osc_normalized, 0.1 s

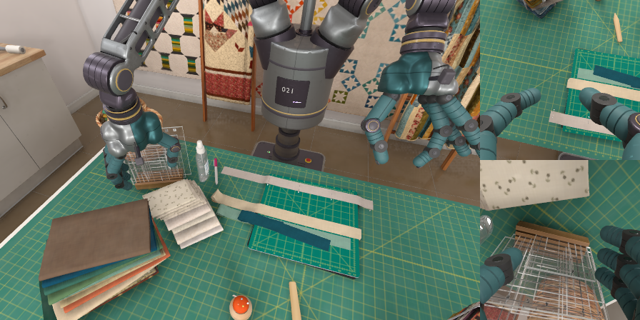R 826 -336 113, -15 -9 -99, 65 -76 -3, 117, tips 0 -74 232, 37 72 234, 0 72 234, -37 72 234. L 717 352 274, 52 11 -85, 21 -98 0, 59, tips 0 45 232, 37 -164 206, 0 -43 234, -37 -164 207. Camera 1299 134 718, -68 -23 -69, -32 95 0

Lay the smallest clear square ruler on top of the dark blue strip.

[0.003, -0.006, 0.000, 0.000, 0.002, 0.013, -0.12, 0.000, 0.000, 0.000, 0.000, 0.006, 0.000, 0.000, 0.006, 0.000, 0.000, 0.006, 0.000, 0.000, 0.000, 0.000, 0.000, 0.000, 0.000, 0.41, 0.000, 0.000, 0.000, 0.000, 0.000, 0.000, 0.000, 0.000, 0.000, 0.000, 0.000, 0.000]
